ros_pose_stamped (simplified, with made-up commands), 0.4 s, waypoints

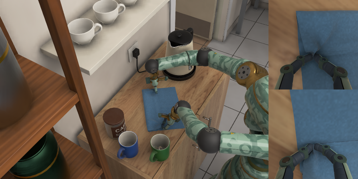R 381 -421 11, -9 1 -100, 12 99 0, 0, tips 0 -5 96, 0 5 96. L 398 -205 12, 42 -23 -88, -26 -96 13, 0, tips 0 6 97, 0 -5 96. Camera 586 569 1130, -7 -67 -74, -98 18 -8
right_pose: {position: {x: 0.3808, y: -0.4207, z: 0.0111}, orientation: {x: -0.058, y: -0.997, z: -0.005, w: 0.044}}
right_gripper: {position: 0.0000}
right_thumb: {thumb_x: 0.0000, thumb_y: -0.0049, thumb_z: 0.0964}
right_index: {index_x: 0.0000, index_y: 0.0054, index_z: 0.0960}
left_pose: {position: {x: 0.3983, y: -0.2050, z: 0.0117}, orientation: {x: 0.962, y: -0.113, z: 0.231, w: 0.093}}
left_gripper: {position: 0.0002}
left_thumb: {thumb_x: 0.0000, thumb_y: 0.0059, thumb_z: 0.0967}
left_index: {index_x: 0.0000, index_y: -0.0053, index_z: 0.0964}

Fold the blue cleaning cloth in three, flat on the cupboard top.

right_pose: {position: {x: 0.3790, y: -0.4254, z: 0.0163}, orientation: {x: -0.058, y: -0.997, z: -0.005, w: 0.044}}
right_gripper: {position: 0.0212}
right_thumb: {thumb_x: 0.0000, thumb_y: -0.0155, thumb_z: 0.0963}
right_index: {index_x: 0.0000, index_y: 0.0172, index_z: 0.0968}
left_pose: {position: {x: 0.3977, y: -0.2004, z: 0.0162}, orientation: {x: 0.962, y: -0.113, z: 0.231, w: 0.092}}
left_gripper: {position: 0.0194}
left_thumb: {thumb_x: 0.0000, thumb_y: 0.0153, thumb_z: 0.0964}
left_index: {index_x: 0.0000, index_y: -0.0149, index_z: 0.0971}
